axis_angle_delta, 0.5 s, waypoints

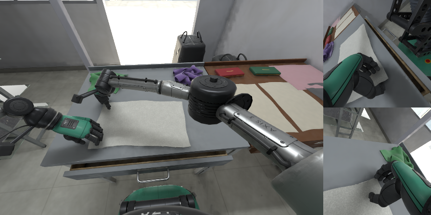R 546 235 826, 1 2 -100, 74 67 2, 40, tips 15 19 124, 21 74 125, 4 75 125, -13 75 122, -27 77 109. L 350 255 825, 0 3 -100, 6 100 3, 39, tips 14 -20 124, 21 -74 125, 4 -74 125, -12 -75 122, -27 -77 109. Base. Head -5 42. Camera 148 -7 1265, 63 -6 -78, -9 -100 1

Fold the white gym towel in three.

right position: -0.2 -0.4 -0.3; rotation: 0.03 -0.24 0.97 0.1; gripper: 4.0; thumb: 0.0 0.0 0.0; index: 0.0 0.0 0.0; middle: 0.0 0.0 0.0; ring: 0.0 0.0 0.0; little: 0.0 0.0 0.0
left position: 0.3 -0.9 0.2; rotation: -0.07 -0.02 1.00 32.0; thumb: 0.0 0.0 0.0; index: 0.0 0.0 0.0; middle: 0.0 0.0 0.0; ring: 0.0 0.0 0.0; little: 0.0 0.0 0.0
head: -0.1 0.1
